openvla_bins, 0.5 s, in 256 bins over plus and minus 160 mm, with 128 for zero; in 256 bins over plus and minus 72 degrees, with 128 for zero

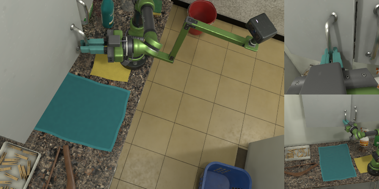R -185 -155 815, -100 2 -10, -5 -96 27, 11. Camera 1374, 10 -30 -95

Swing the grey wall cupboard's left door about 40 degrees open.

183 174 119 128 126 121 0
